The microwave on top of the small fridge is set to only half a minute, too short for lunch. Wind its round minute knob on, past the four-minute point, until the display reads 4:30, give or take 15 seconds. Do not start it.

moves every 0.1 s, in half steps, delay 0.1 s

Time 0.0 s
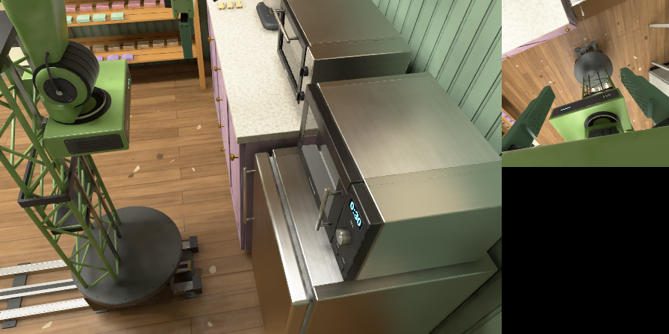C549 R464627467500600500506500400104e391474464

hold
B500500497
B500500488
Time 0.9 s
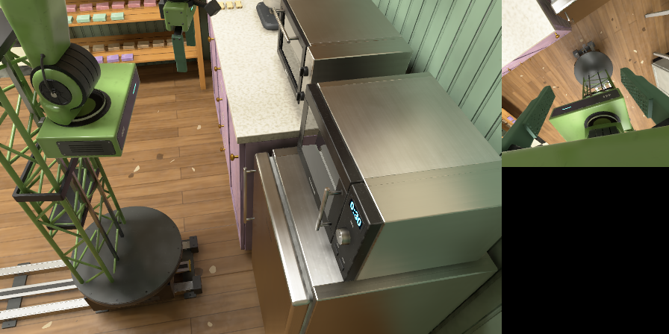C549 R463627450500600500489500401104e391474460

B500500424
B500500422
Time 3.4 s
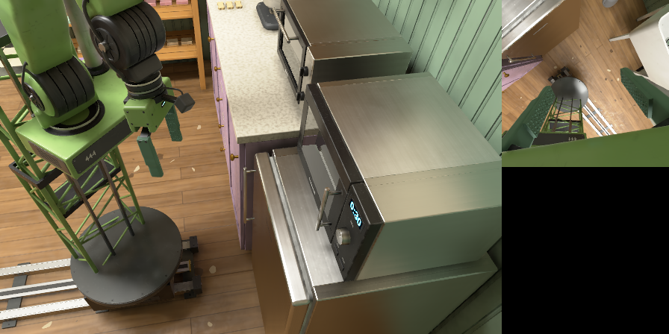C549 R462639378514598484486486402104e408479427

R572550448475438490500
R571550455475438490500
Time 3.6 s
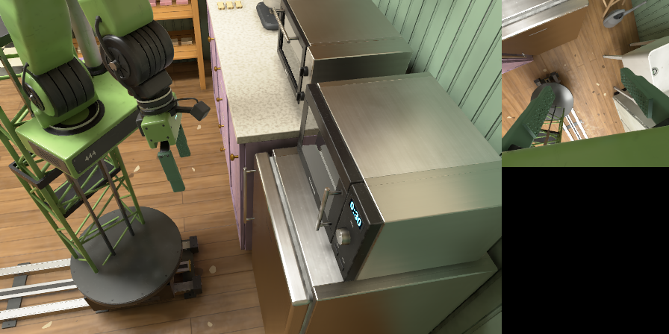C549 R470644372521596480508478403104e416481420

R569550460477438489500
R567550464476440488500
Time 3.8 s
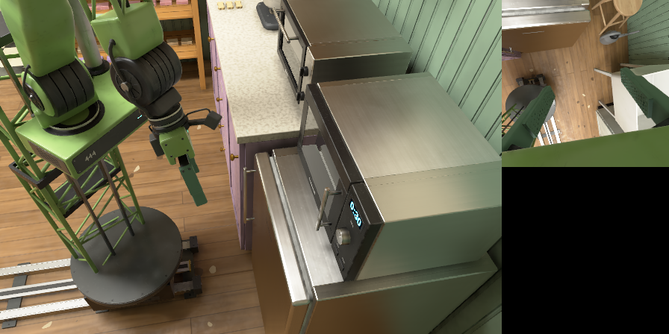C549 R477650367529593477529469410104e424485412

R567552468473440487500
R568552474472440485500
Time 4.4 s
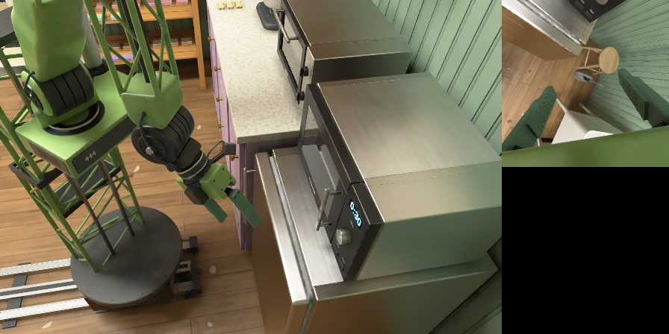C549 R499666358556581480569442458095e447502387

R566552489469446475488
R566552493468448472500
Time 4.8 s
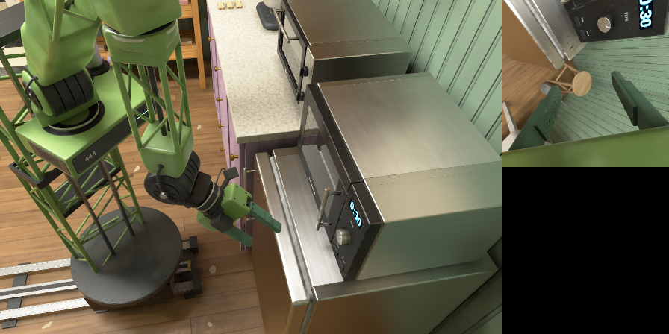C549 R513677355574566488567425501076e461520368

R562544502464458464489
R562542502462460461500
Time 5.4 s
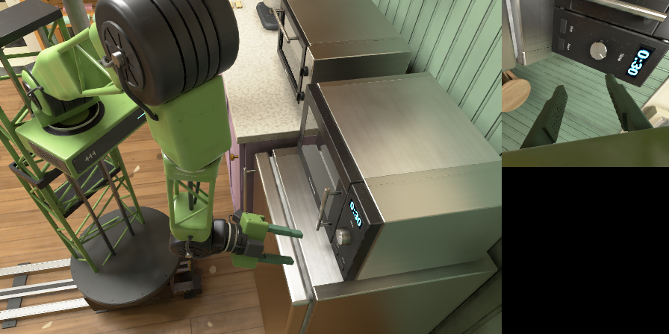C549 R533691356595530505522421557058e480556346

R541510510470482459500
R531504509477488467500
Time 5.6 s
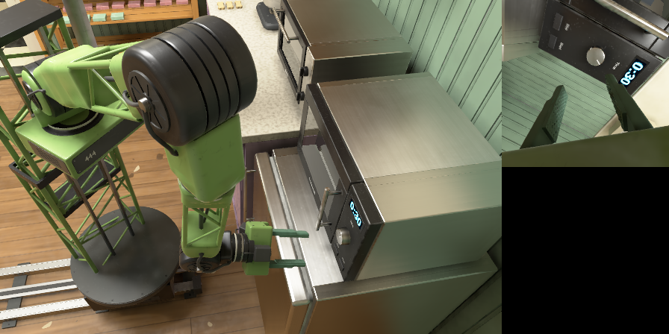C549 R538693357598516510505428569058e485567342

R522500507483492475500
R513498504491496487500
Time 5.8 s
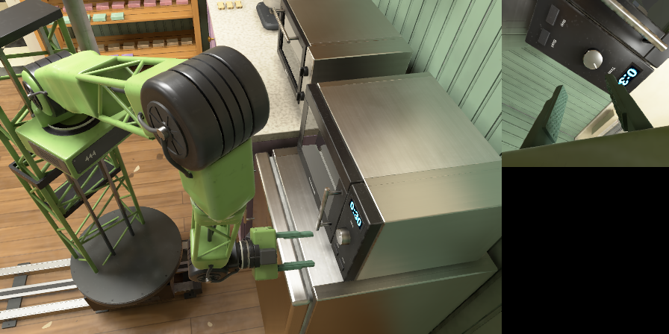C549 R542693358599506514493434575058e488575340

hold
R500498500499500498500
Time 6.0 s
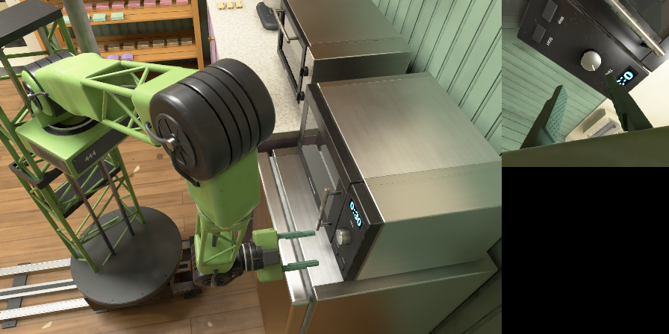C549 R543693359599501516488438578058e490578340

hold
hold
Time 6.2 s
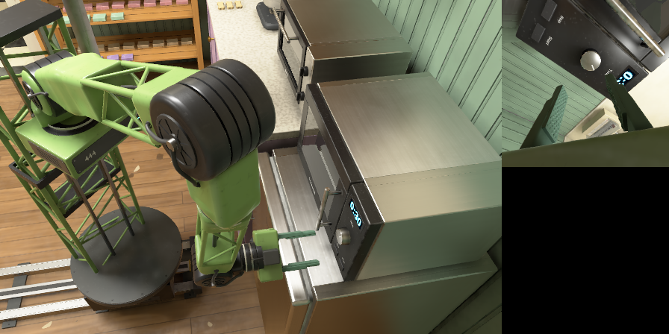C549 R543693359599500516488438578058e490578340

R521500514
R542502530500498500500
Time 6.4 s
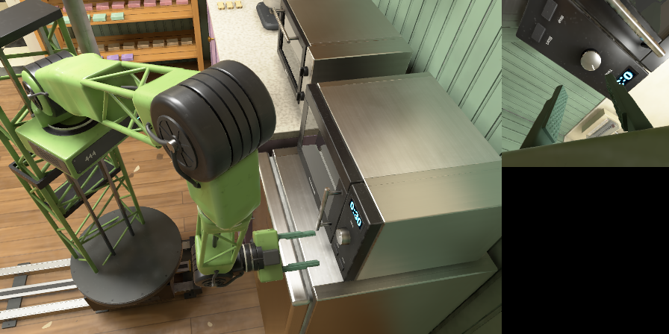C549 R543693359599500516488439578058e490578340

R559506537
R559504533500498500500
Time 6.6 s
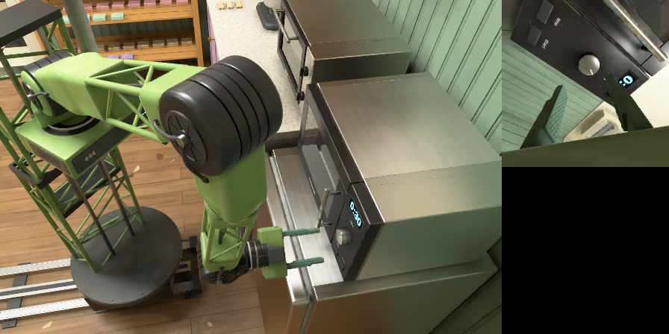C549 R548693362599500517487439578058e493578343

R555502524
R546500515
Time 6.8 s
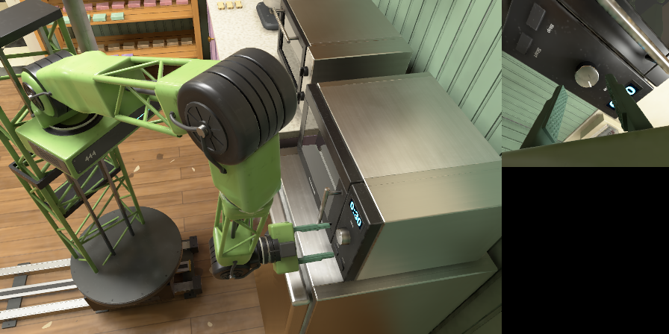C549 R554694365598500517486439578058e498579349

R532500506
R520500503
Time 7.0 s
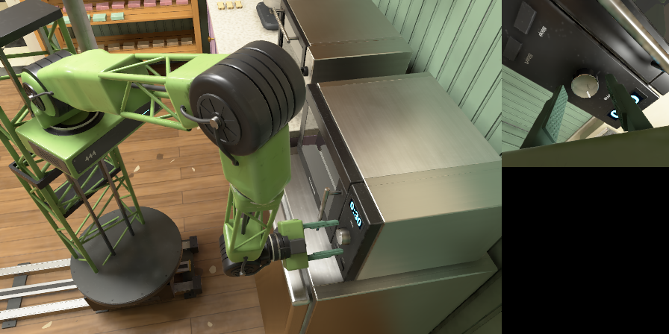C549 R560694367598500518486439578058e501579352

hold
R503500501
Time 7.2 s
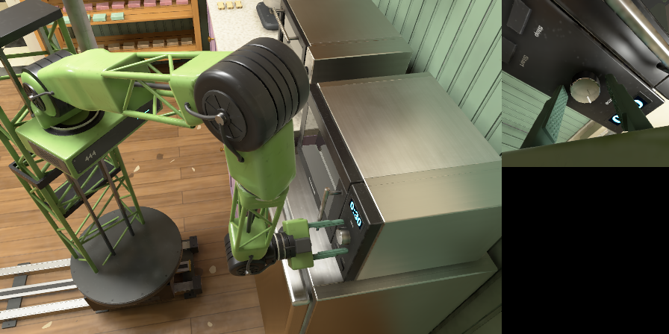C549 R562694367598500518486439578058e502578354

R500500500500500500471
hold
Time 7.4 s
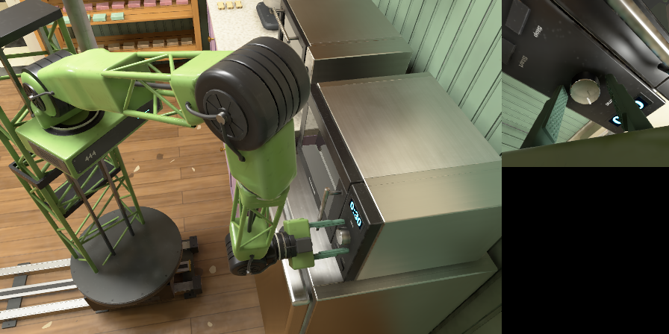C549 R562694367598500517486439578058e503578354

hold
hold
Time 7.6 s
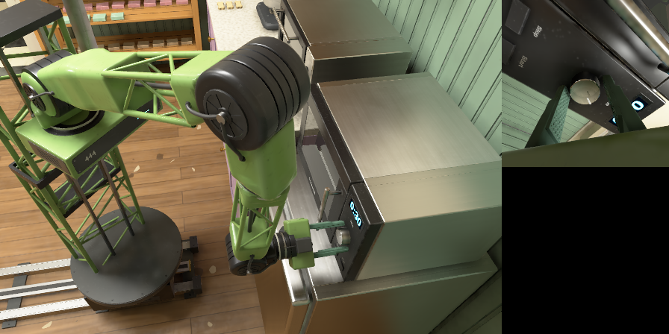C549 R562694367598500518486439578045e503578354

hold
hold
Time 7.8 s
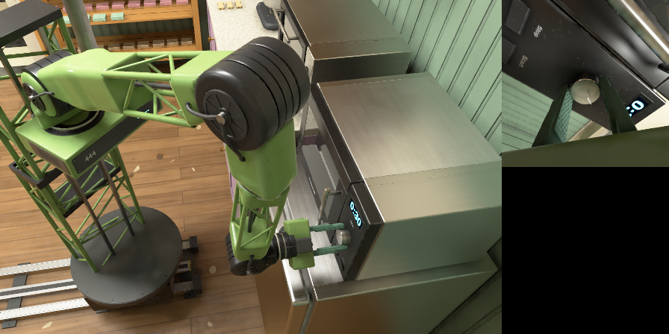C549 R562694367598500517486439578040e503578354

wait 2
R500500500525500505500
R500500500552500509500
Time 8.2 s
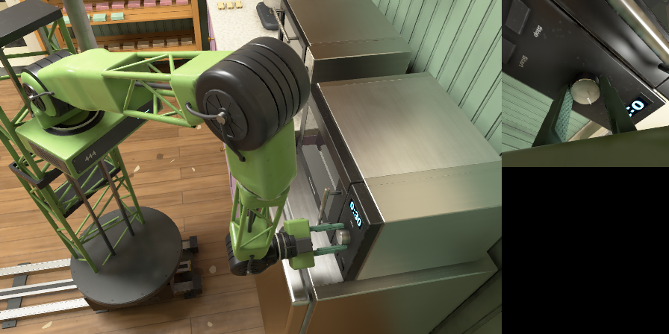C549 R562694367598500517486439578040e503578354

R500500500570500514500
R500500500578500516500
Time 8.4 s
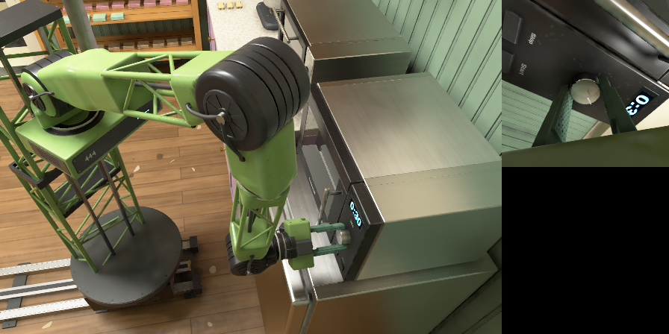C549 R562694367598500518488425565040e503579354

R500500500581500517500
R500500500582502516500
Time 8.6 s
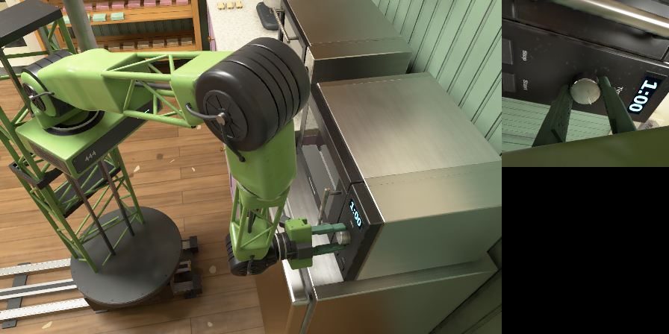C549 R562694367598500518493409540040e503579354

R500500500582502516500
R500500500581500517500
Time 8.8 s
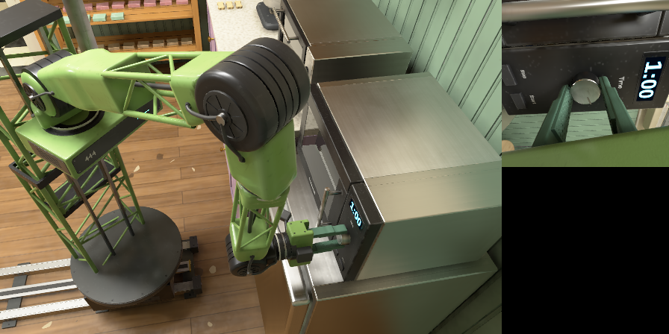C549 R562694367598500517498401511040e503579354

R500500500581500517500
R500500500581500517500
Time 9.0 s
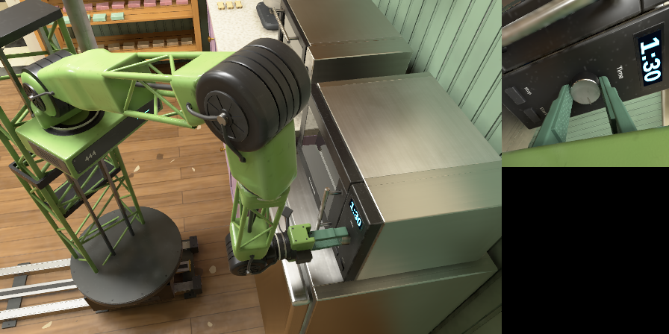C549 R562694367598500517503402481040e503579354

R500500500582500516500
R500500500582500516500
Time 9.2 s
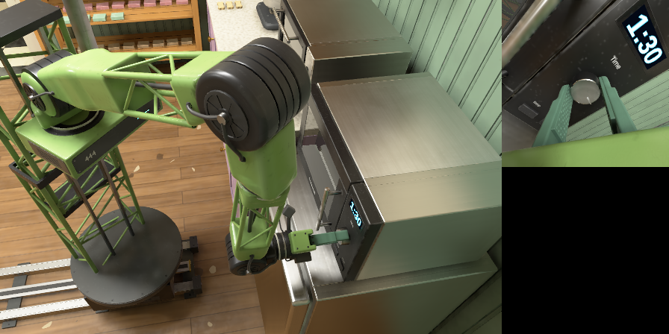C549 R562694367599500517508413452040e503579354

R500500500582498516500
R500500500582498516500
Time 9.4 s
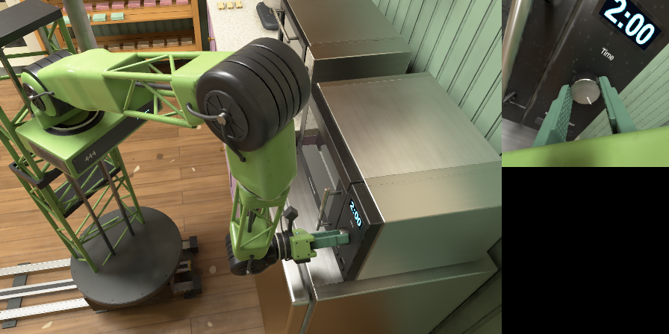C549 R562694367599500517512432428040e503579354

R500500500581500517500
R500500500581500517500
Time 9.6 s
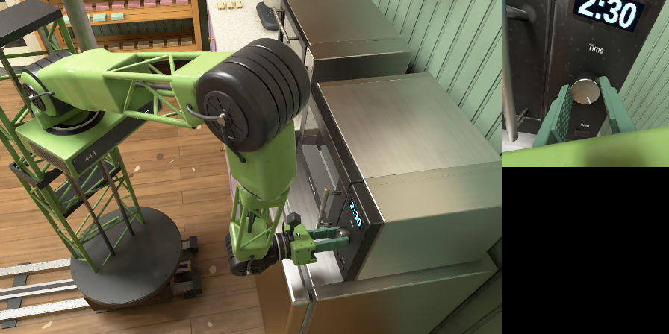C549 R562694367598499517516458411040e503579354

R500500500582498516500
R500500500582498516500
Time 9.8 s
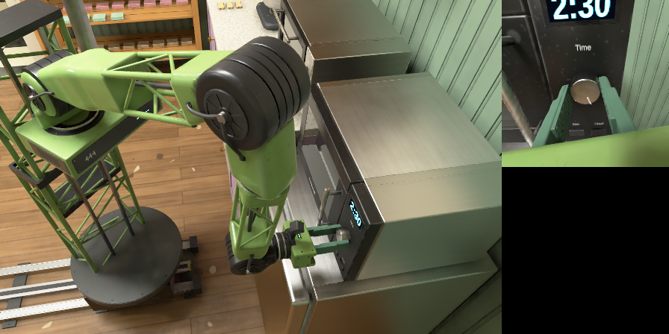C549 R562694367599500517517487402040e503578354

R500500500582498516500
R500500500582500516500
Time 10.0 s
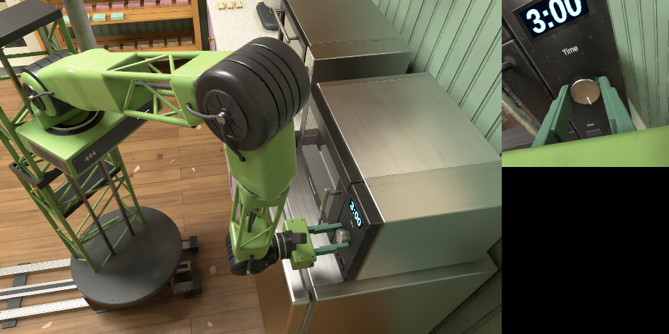C549 R562694367598500517517518403040e503578354

R500500500582500516500
R500500500582500516500
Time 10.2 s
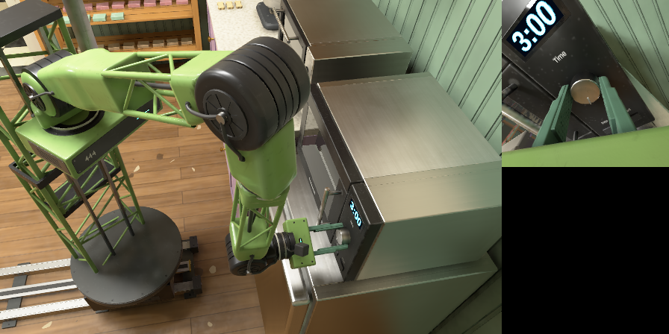C549 R562694367598500518515548414040e503578354

R500500500581500515500
R500500500581500515500
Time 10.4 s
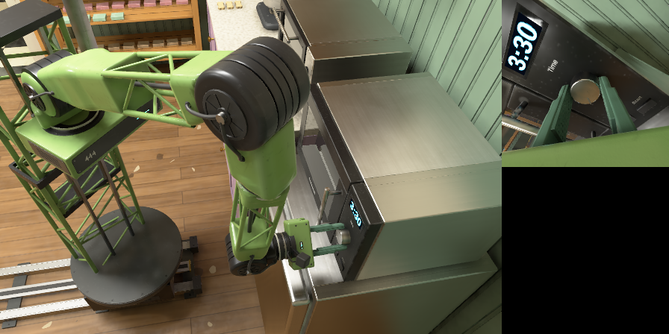C549 R562694367598500518512573432040e502578354

R500500500582500516500
R500500500582500516500
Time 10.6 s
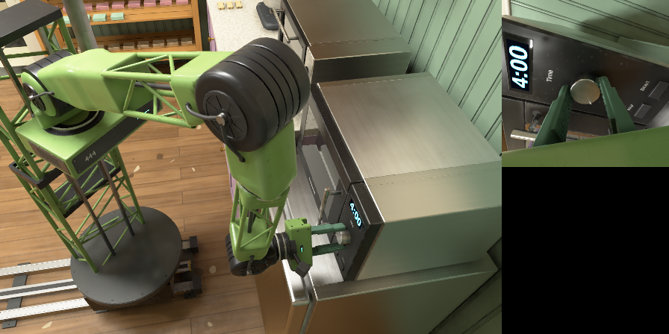C549 R562694367598500518508590457040e503579354

R500500500571500516500
R500500500553500511500
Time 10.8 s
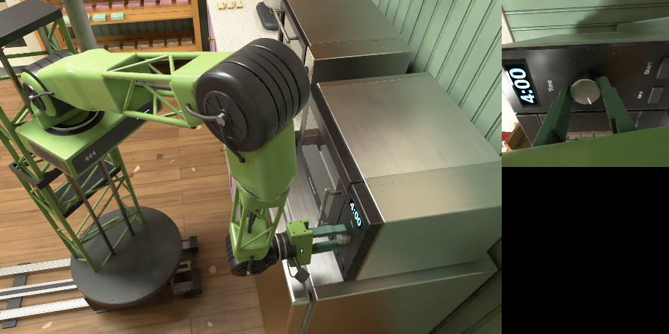C549 R562694367598500518503599487040e503579354

R500500500533500508500
hold
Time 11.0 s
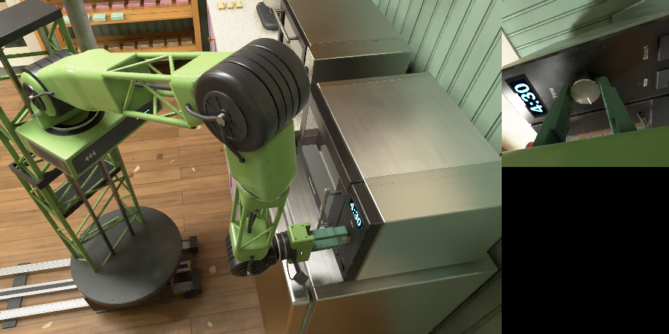C549 R562694367598500518499600508040e503579354

hold
hold
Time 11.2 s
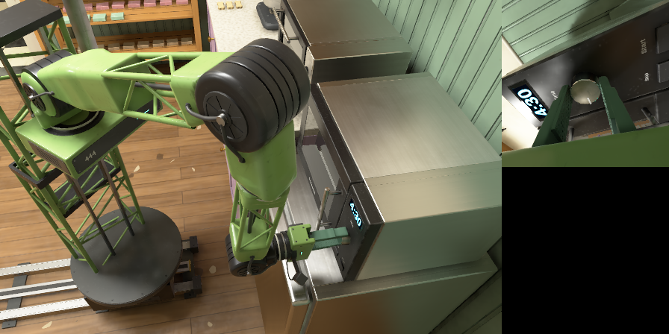C549 R562694367598500518498599514040e503579354

R500500500500500500513
hold
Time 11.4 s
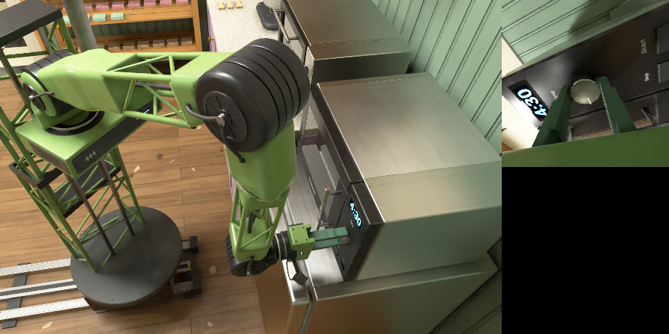C549 R562694367598499518498599514040e503579354

hold
hold
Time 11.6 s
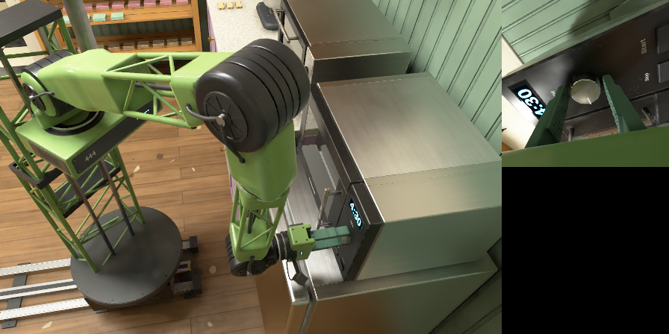C549 R562694367598499518498599514053e503579354

R490500498
R472500494
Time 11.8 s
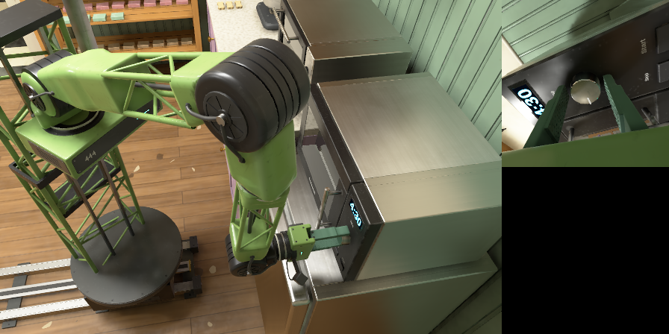C549 R562694367598499518498599514053e503579354

R444500488498500501526
R419500483
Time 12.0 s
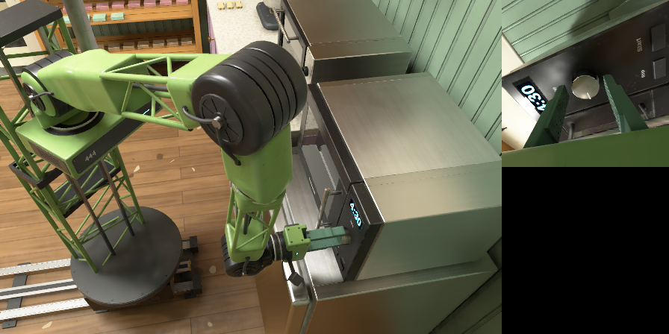C549 R558694366598500518498599514053e501579352

R405500481500500500540
R404500479502500499540
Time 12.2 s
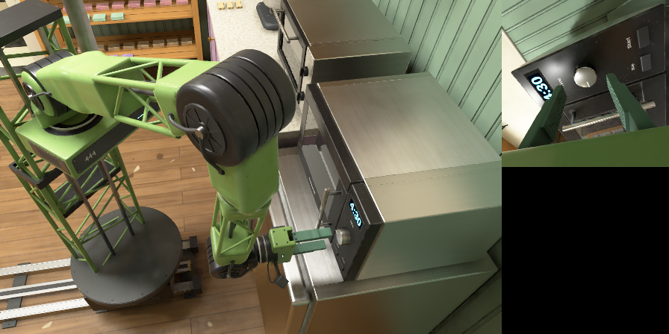C549 R549694365598500518497599513068e497579347

R418500484500500500529
R437500487
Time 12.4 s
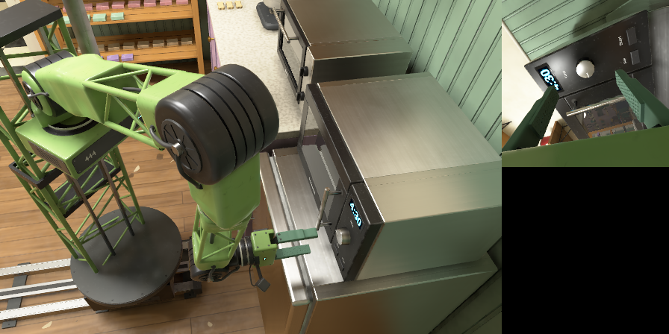C549 R539694363599500517498599514096e491580340

R462502492
R485502497
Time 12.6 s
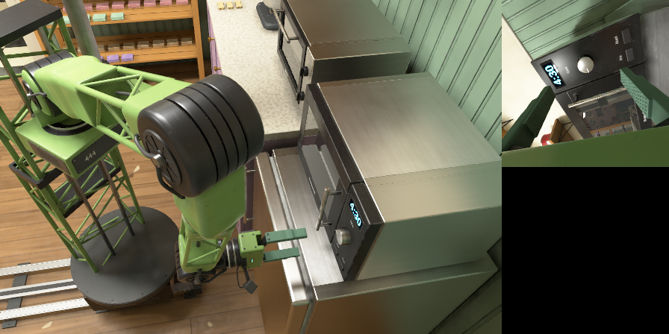C549 R533694362599500517497599513104e486580335

hold
R500500500
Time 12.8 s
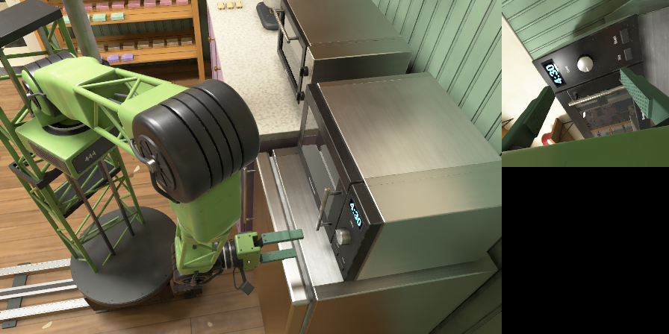C549 R532694362598500517497599513104e485581333

hold
hold
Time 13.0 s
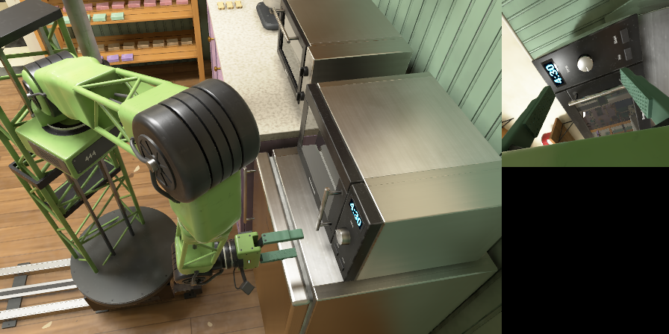C549 R532694361598500518498599513104e485581333

hold
hold
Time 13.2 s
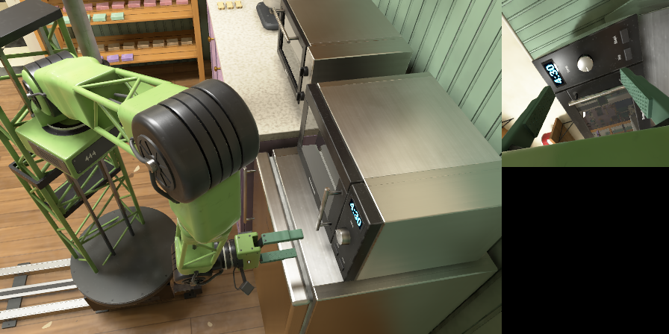C549 R532694361598500518498599513104e484581333

hold
hold
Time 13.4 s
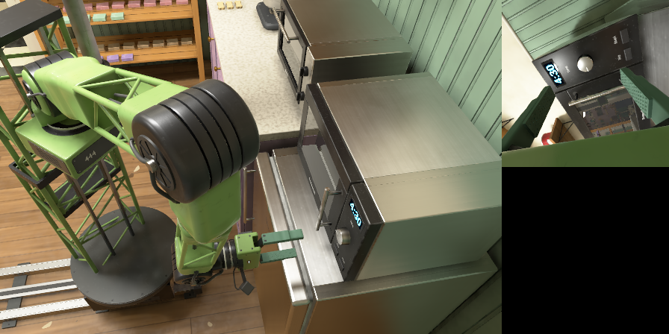C549 R532694361598500518498599513104e484581333

hold
hold
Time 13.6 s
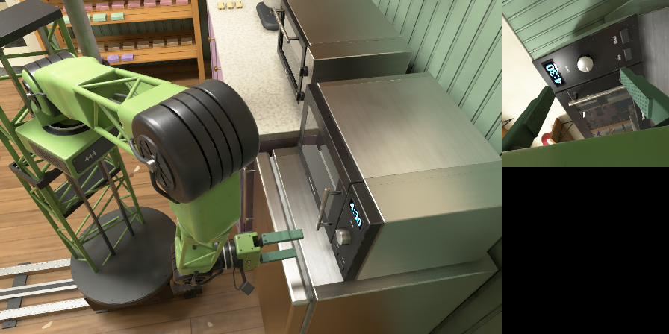C549 R532694361598500518498599513104e484581333

hold
hold
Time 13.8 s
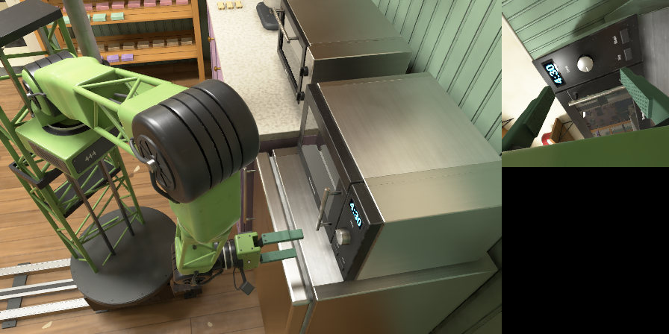C549 R532694361598500518498599513104e484581333

done
